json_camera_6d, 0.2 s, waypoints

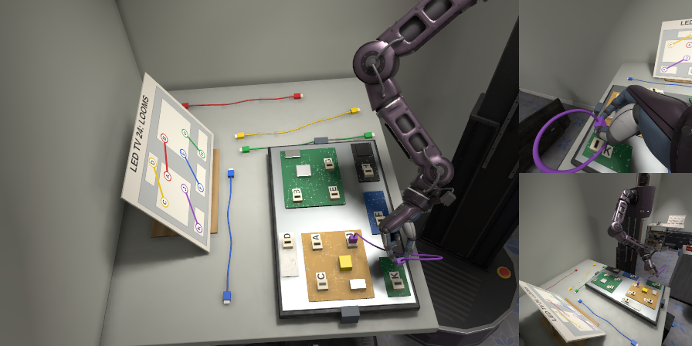R 300 182 980, 12 99 11, -99 12 1, 6, tips 12 25 104, 13 49 105, 5 38 53, -9 36 47, -19 36 42. Base. Camera 1040, -6 -62 -78
{"arm": {"position": [0.300, 0.182, 0.980], "rotation": [0.003, 0.114, -0.993, -0.993, 0.118, 0.011], "gripper": 0.006, "thumb": [0.012, 0.025, 0.104], "index": [0.013, 0.049, 0.105], "middle": [0.005, 0.038, 0.053], "ring": [-0.009, 0.036, 0.047], "little": [-0.019, 0.036, 0.042]}, "base": [0.000, 0.000, 0.000]}

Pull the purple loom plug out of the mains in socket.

{"arm": {"position": [0.309, 0.218, 1.000], "rotation": [-0.013, 0.004, -1.000, -0.996, 0.087, 0.014], "gripper": 0.000, "thumb": [0.014, 0.041, 0.099], "index": [0.016, 0.032, 0.098], "middle": [0.005, 0.038, 0.053], "ring": [-0.008, 0.035, 0.048], "little": [-0.018, 0.035, 0.043]}, "base": [0.000, -0.001, 0.001]}
